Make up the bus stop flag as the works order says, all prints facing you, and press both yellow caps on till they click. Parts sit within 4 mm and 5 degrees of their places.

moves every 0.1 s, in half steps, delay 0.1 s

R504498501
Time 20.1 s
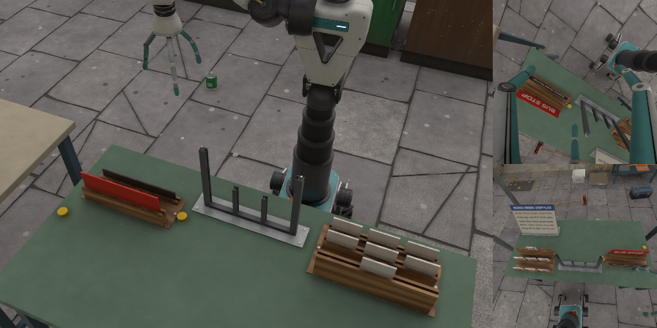C547 R446715545500600500595500469175t500404700i583548700m417548700e444645634

B503501505
B512503519
B524507537
R502498490 B534510553
B539513562
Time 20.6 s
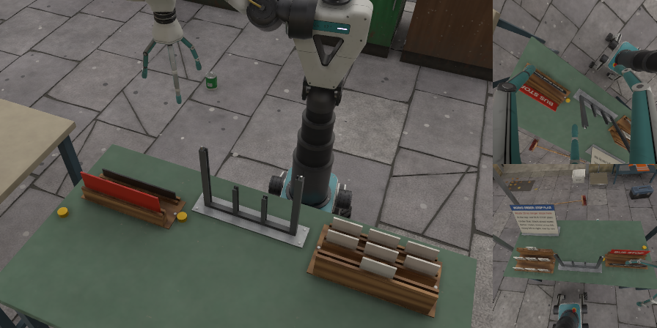C547 R450715520500600500598499480175t500404700i583548700m417548700e439645613

B541513565
B539512561
B533510552
B523507536
B510503517
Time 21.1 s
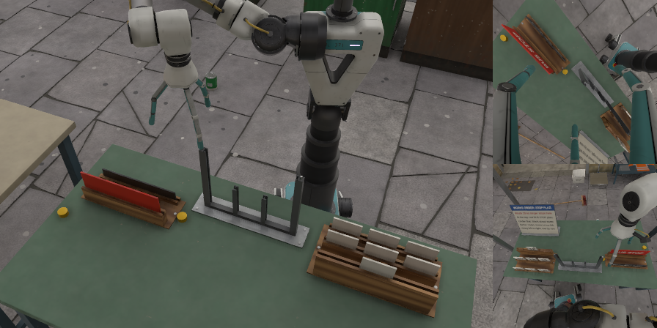C547 R464715481500600501600500498175t500404700i583548700m417548700e436645568

hold
hold
hold
hold
hold
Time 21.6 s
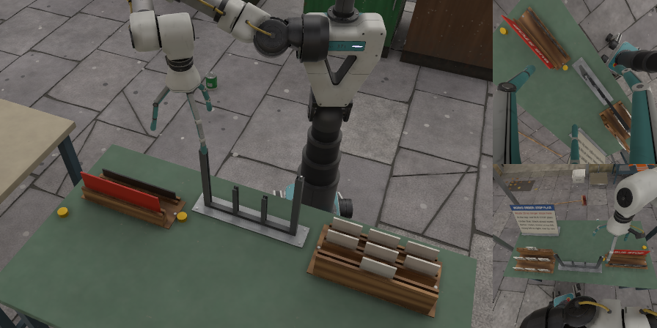C547 R463715482500600500600500498175t500404700i583548700m417548700e436645567

hold
hold
hold
hold
hold
R504500502e498496504
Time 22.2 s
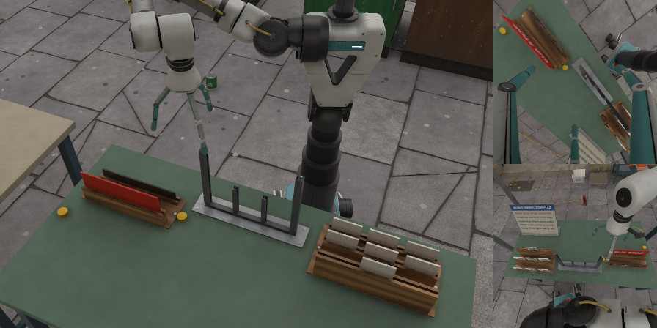C547 R464715483500600500600500498175t500404700i583548700m417548700e436645567

Re496488503
Re494480501
Re492476501
R502498500e492472501
R502498500e492468501
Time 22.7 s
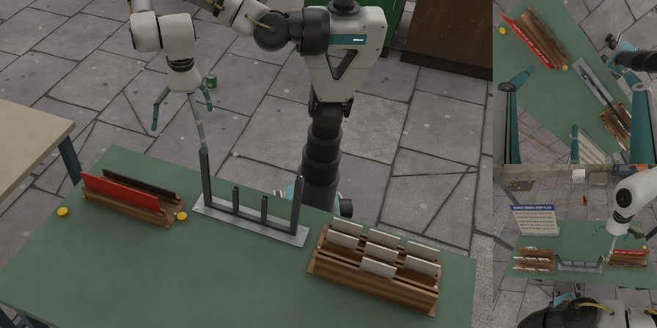C547 R464715483500600500600500498175t500404700i583548700m417548700e434641567

Re494466499
Re494466499
Re496468501
Re496472501
R504496502e498478502
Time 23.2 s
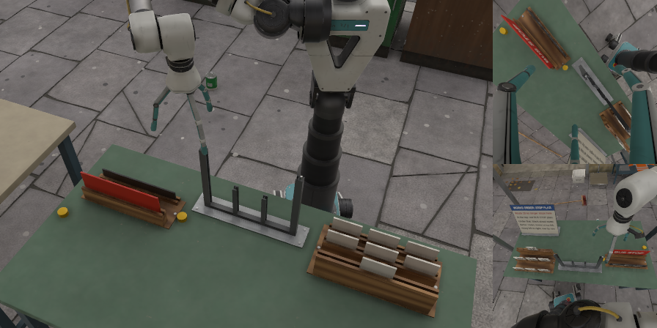C547 R463715483500600500600500498175t500404700i583548700m417548700e433634566

Re500482502
hold
hold
hold
hold
Re496518503
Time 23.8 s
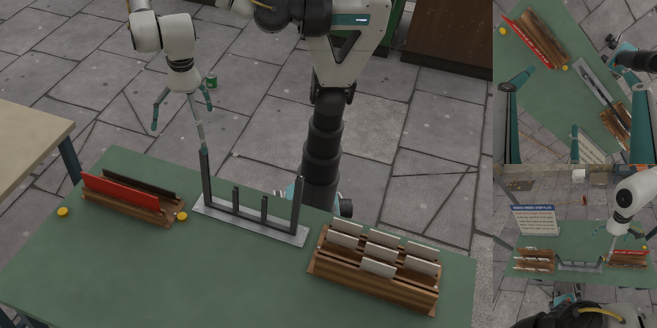C547 R463715483500600500600500498175t500404700i583548700m417548700e433632565

Re488538502
Re481556504
Re482558502
Re484556500
Re489548495
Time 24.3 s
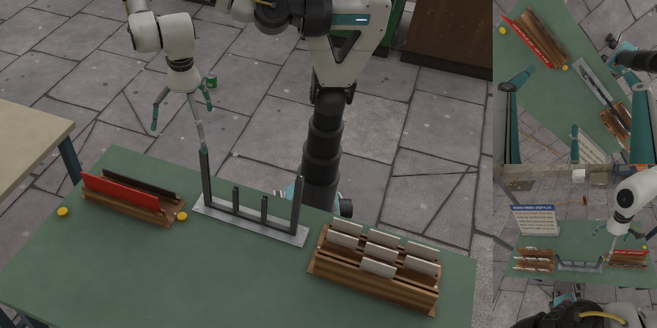C547 R463715483500600500600500498175t500404700i583548700m417548700e429642565

Re490542497
hold
hold
hold
hold
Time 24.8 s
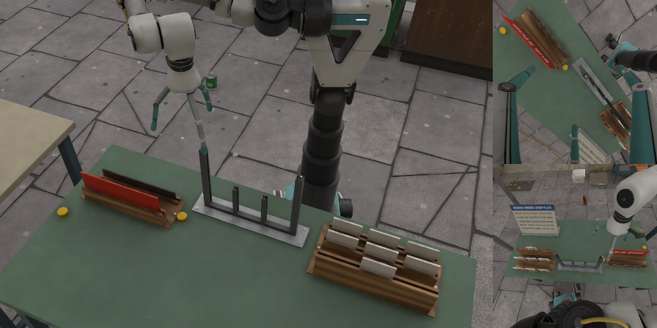C547 R463715483500600500600500498175t500404700i583548700m417548700e428648564

R506476499t500505500i496498500m504498500
R511456495500498500500t500510500i491495500m509495500
R526442485498492500500t500512500i490494500m510494500
R541444475498486500500t500511500i491495500m509494500
R557454465498480498500t500511500i491495500m509495500
R566464460498478498500t500511500i490495500m510495500
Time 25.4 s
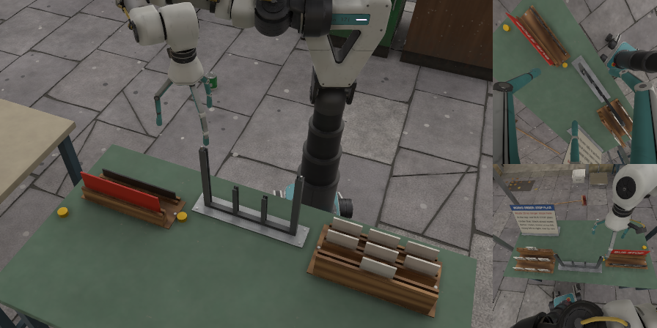C547 R469705479501600499600499505147t500421700i569540700m431540700e426654554

R570476458498476498500t500511500i491495500m510495500
R574484459496476500500t500511500i491494500m510494500
R576492459496476500500t500511500i491494500m509494500
R577496461496474498500t500511500i490494500m510494500e516550403
R579502464498474498500t500511500i490495500m510494500e519524416
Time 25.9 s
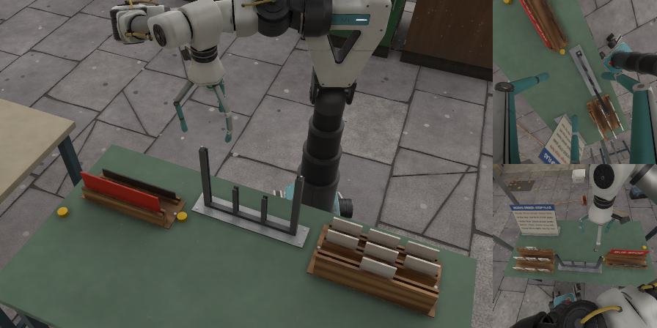C547 R483702470502600497598499521114t500437700i556532700m445532700e427670527

R579506466498474498500t500511500i490495500m510494500e517508432
R578510470496476498500t500512500i490494500m510494500e517498442
R578516470496476498500t500512500i490494500m510494500e516492450
R576520473496476498500t500512500i490494500m510494500e518486454
R576522473496476498500t500512500i490494500m511494500e520484454
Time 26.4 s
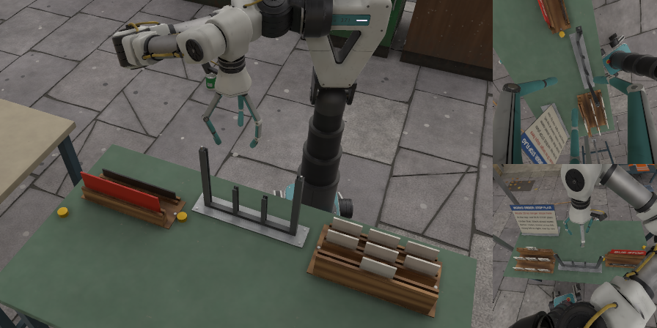C547 R499705462504600496592498539077t500456700i540523700m461522700e432670510

R577526477496476498500t500512500i490494500m511494500e517494458
R577528477496476498500t500512500i489494500m511494500
R575532481496478498500t500506500i490494500m505497500
R575534483496478498500t500504500i495497500m505497500
R574538485496478498500t500503499i497498499m504498499
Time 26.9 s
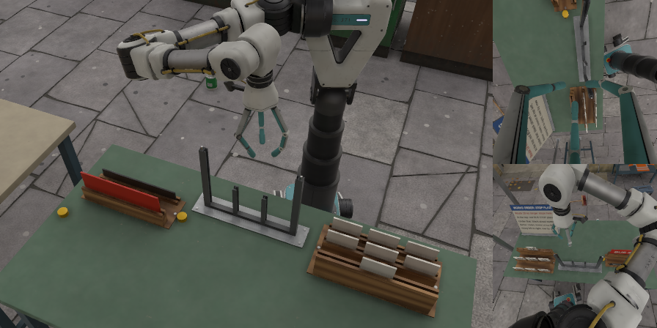C547 R517712457507600495583498556043t500473700i524514700m475514700e439671497

R574540487496478498500t500501500i499499500m502499500
R572542489496480498500
R570544491498480498500
R567546492498480498500
R568546490496480498500
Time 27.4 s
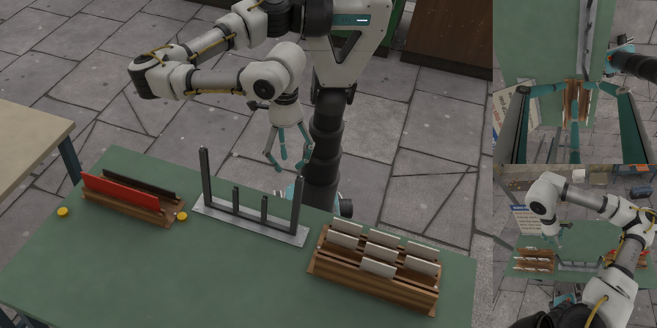C547 R531721454509599494574497568040t500474700i523513700m477513700e448677486

R569550493496480498500
R567550492496480498500
R567552492496480498500
R564552492496480498500
R564552490496482498500
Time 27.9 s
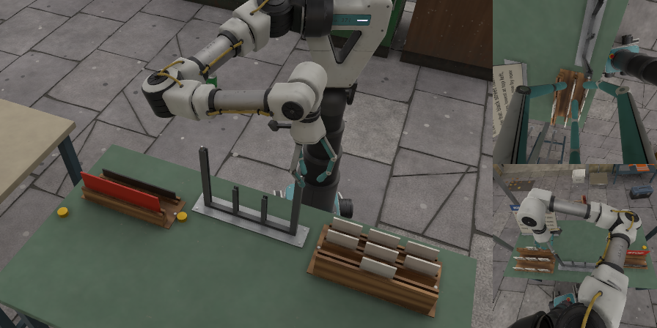C547 R545732452511599494563498578040t500474700i523513700m477513700e457684478

R562554490498482500500
R562554488498482500500
R560556485496482500500
R559558483496482498500
R555560483496482498500e532526486
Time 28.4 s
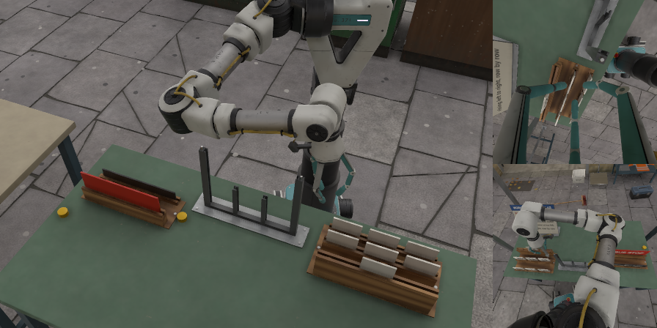C547 R560746448513599494550499587040t500474700i523513700m477513700e466691472

R551562480498484498500
R547564482498486498500
R540568483498488498500
R534572484496488500500
R526574489
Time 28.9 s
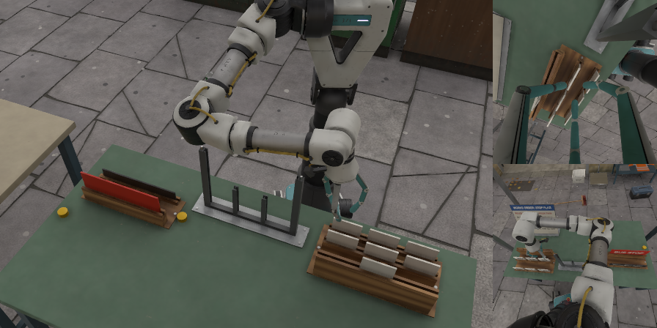C547 R570761444515599494540499592040t500474700i523513700m477513700e474698470

R515572492498494500500
R508562497
R504550500
R502530502
hold
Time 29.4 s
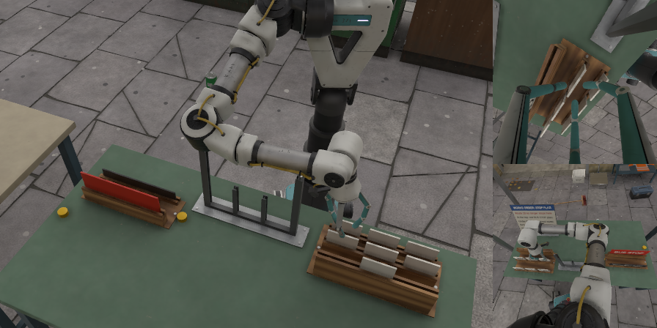C547 R571774442515599494538500593040t500474700i523513700m477513700e476704471

hold
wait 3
R504496502
hold
hold
R504514502
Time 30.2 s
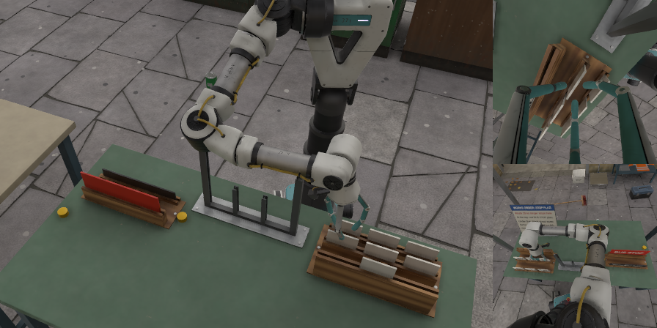C547 R572774443515599494538500593040t500474700i523513700m477513700e476704472

R504532500498500500500
R504544502
R502540502
R502526502
hold
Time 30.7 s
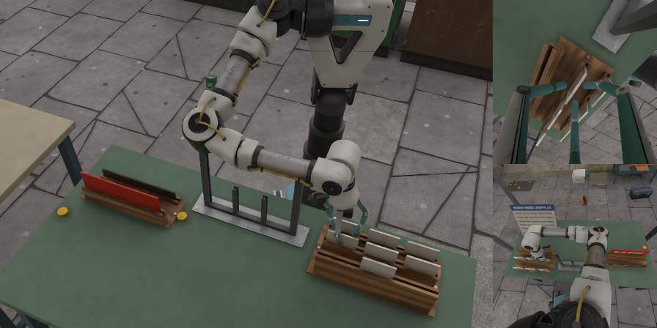C547 R572782443515599493537500593040t500474700i523513700m477513700e476707473

hold
hold
Rt500513500i491495500m510494500
Rt500510501
Rt500511501
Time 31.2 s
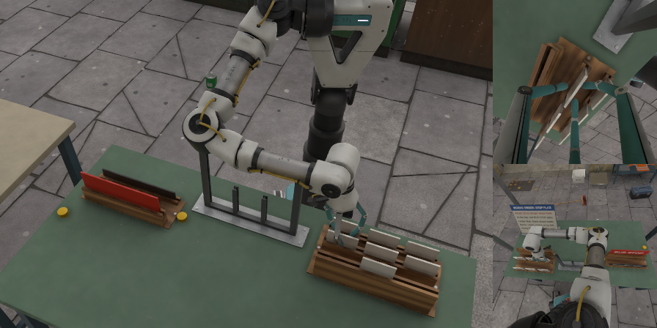C547 R572782442515599493538500593021t500484700i515508700m485508700e476708473

Rt500510500
Rt500509499
hold
Rt500504499i499499500
Rt500506497m500499499
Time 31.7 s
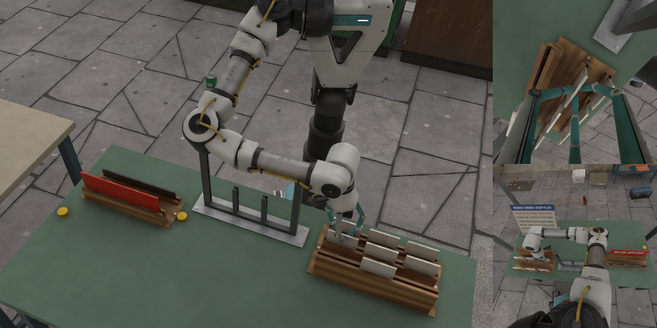C547 R572782442515599493538500593014t500492700i514509700m487508700e476708473

Rt500508497i498498499
Rt500508497i498497499m500498499
Ri498495498m500496499
Ri499494498m501494499
R502498502
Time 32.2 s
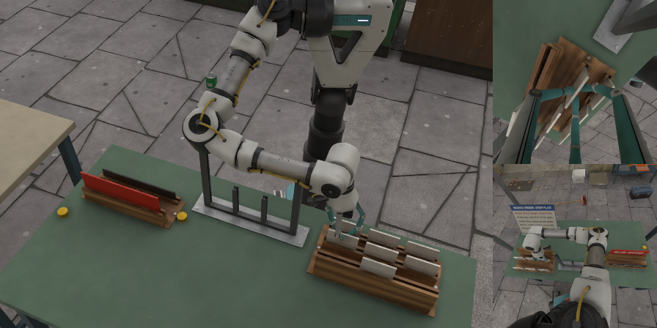C547 R572782442515599493538500593013t500494699i513509699m486509699e476708473

R502494502
R502476502
R502452502
R500426502
R498406504500500500500
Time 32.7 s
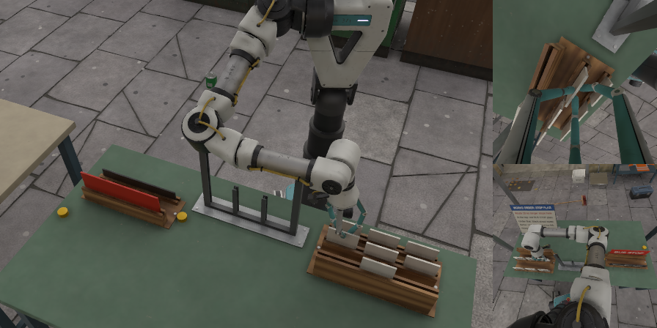C547 R572776442515599493538501593012t500494699i513508699m487509699e475705472

R495388505
R489376507e484440484
R482372512502500500500
R474370517
R465374522
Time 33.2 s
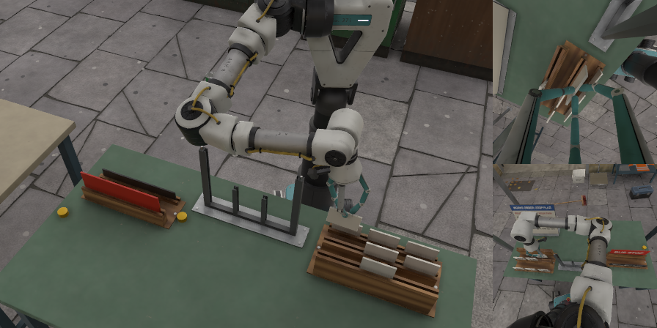C547 R568750444516599493538500593012t500494699i513508699m486508699e472693469

R459376525502500500500
R450380528
R444384531504500500500
R433392536
R426400541e439446539
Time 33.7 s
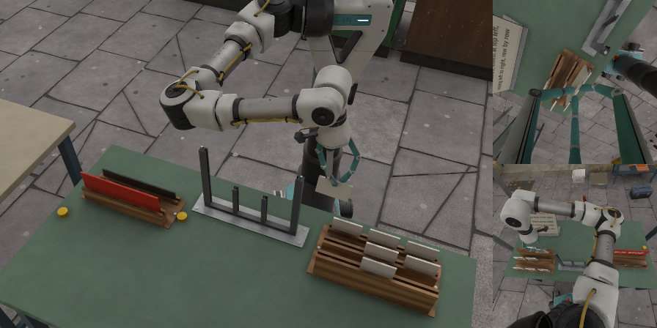C547 R557724450516599495538499593012t500494699i513508699m486508699e464681471

R416414546504498500500e424434557
R407428551e412440576
R398458556506500501500e410462593
R396490557506500501500
R409528551
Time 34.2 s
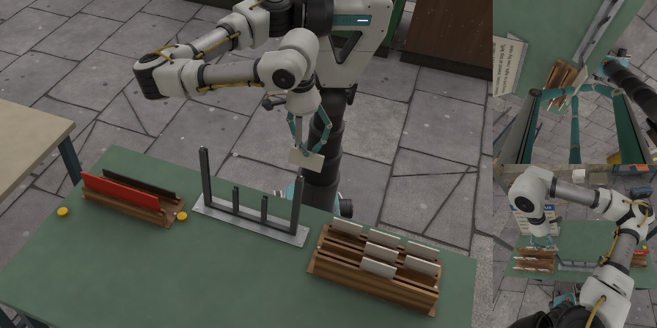C547 R534712462516599498537496593012t500494699i513508699m486508699e446671487

R431554540
R463560524
R487550510
R500528502502500502500
R504512502
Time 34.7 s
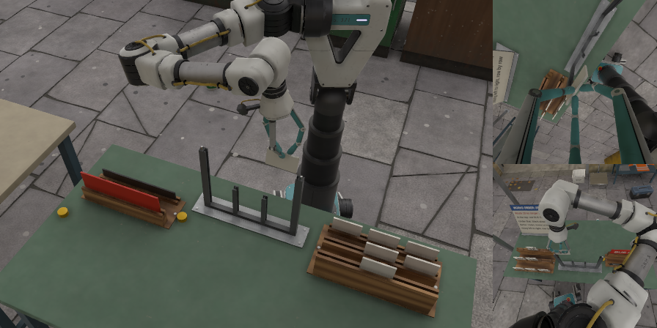C547 R526723466516599499537495593012t500494699i513508699m486508699e437674500

hold
R504498502500500500500
hold
R502498500498500498500
R500502502495502491500
R499508506494504487500
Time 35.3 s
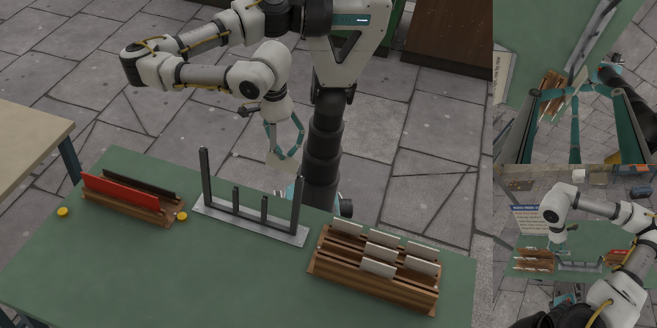C547 R526723465517599498537495593012t500494699i513508699m486508699e437675502

R499512506494504487500
R501514504
R504516500
R504520500
R504534502
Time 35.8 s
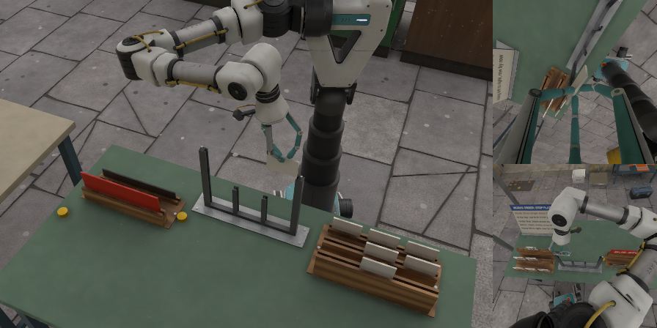C547 R526727465523597495539495592012t500494699i513508699m486508699e434675508

R501552504
R501576504
R504590502
R504598502
R504594502
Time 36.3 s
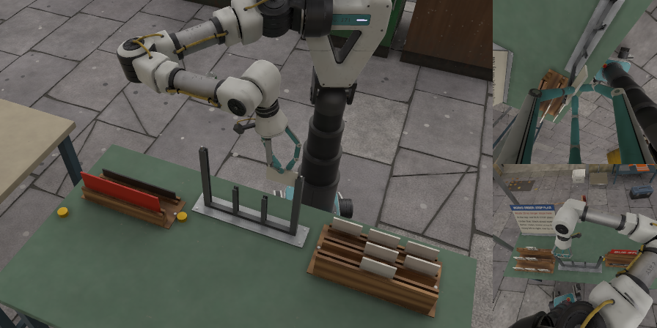C547 R527741466523597496539495592012t500494699i513508699m486508699e433680511

R502578502
R502556502
R502530502
R502512502
hold
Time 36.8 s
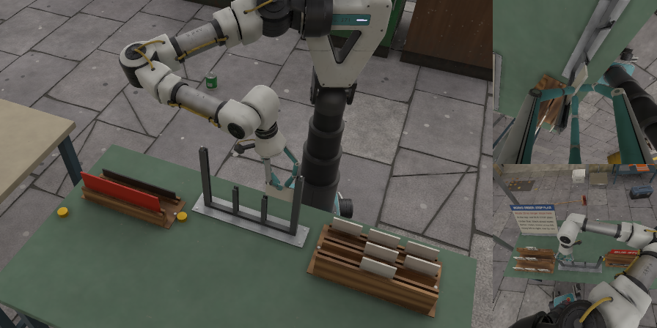C547 R526755466523597496539495592012t500494699i513508699m486508699e433684512

hold
hold
R504506500
R506516501e500498502
R506526501
R504534502
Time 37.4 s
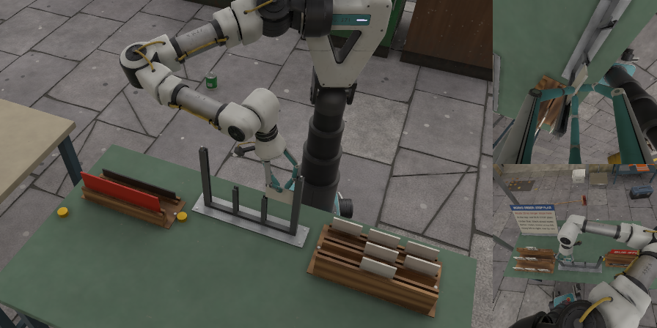C547 R527758466523597496539495592012t500494699i513508699m487508699e434684512

R502554502
R502580502
R502602502
R502610502
R502596502
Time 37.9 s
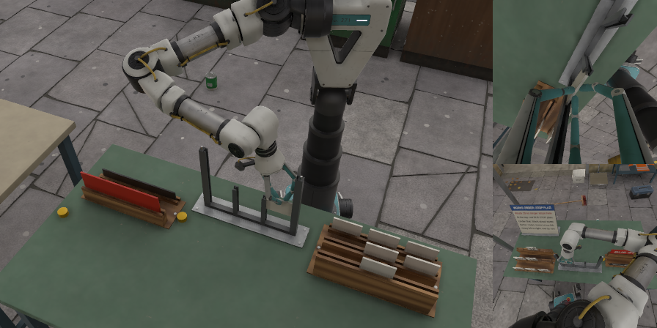C547 R527778466523597496539495592012t500494699i513508699m487508699e435690513

R502574502
R504552502
R504536502
R502520502
hold
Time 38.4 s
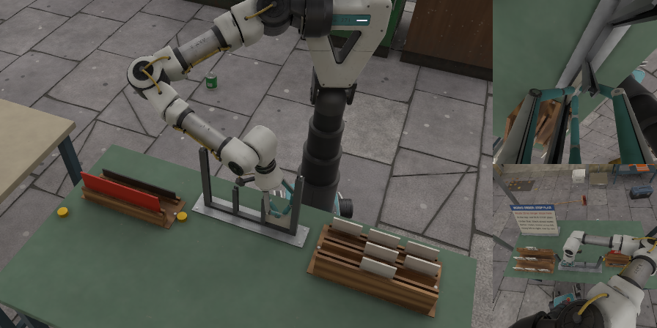C547 R527788466523597496539495592012t500494699i513508699m487508699e436695513

hold
hold
R504496500t500500501i500500501m500499500
Rt500501500i500500501m501500500
R504492500t500499500i501500500m499500500
R502488502t500499499i502500499m498501500
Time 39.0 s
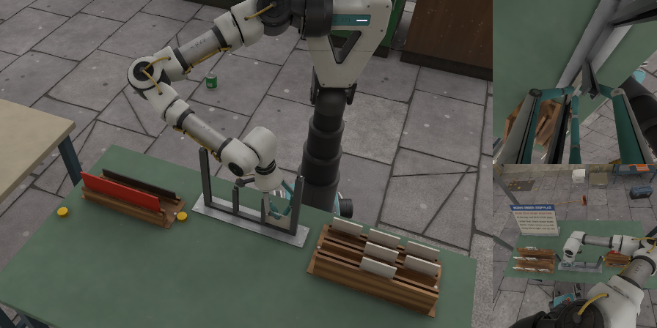C547 R527787466523597495539495592014t500492700i514509699m486509699e437695513

R502468502t500498499i502501499m497501500
R502444502t500497500i503501500m497502500e490470503
R502410502t500487500i508504500m493504500
R504382502t500484500i511506500m490505500
R502366502t500487500i508504500m493504500
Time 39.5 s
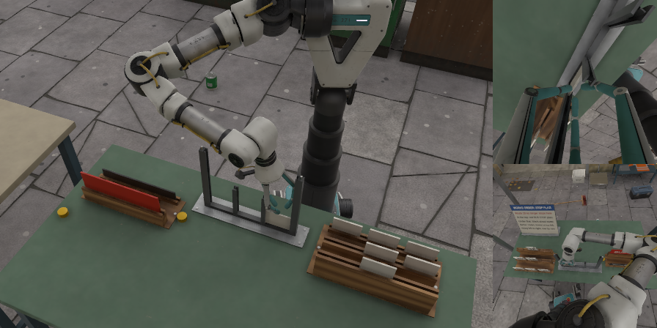C547 R527774466523597495539496592034t500480699i522513699m479513699e435690513

R502360502i503501500m497501500
R502358502i498499500m502499500
R504358500
R504358502i498499501
R506360501e500456484
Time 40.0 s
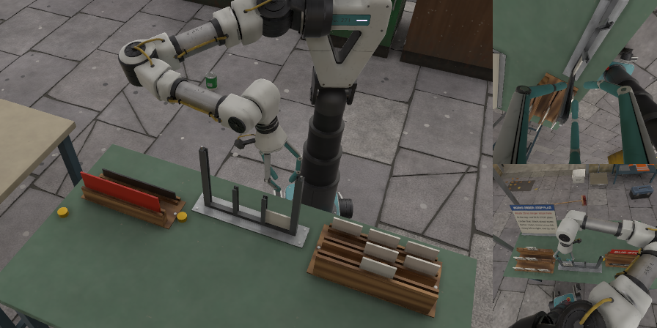C547 R527744465523597495539496592040t500474700i523514699m477513699e433681511

R518364498e510460465
R539376493
R575422483501498504500
R606474475503498508500
R625524471503500510500
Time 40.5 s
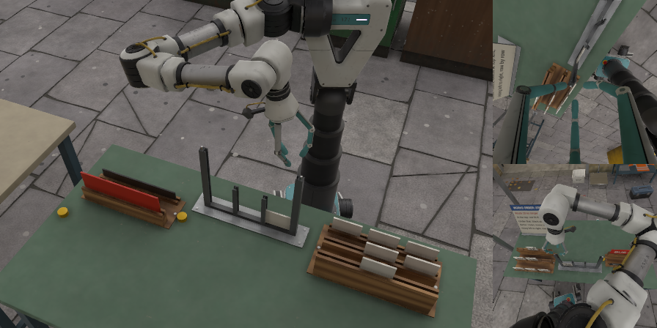C547 R539723462520598496538496592039t500474700i523513700m478513699e442676493

R629548470501500508500
R626560474501500508500
R622564473501500506500e608530413
R623564471501500506500
R623564471499500506500
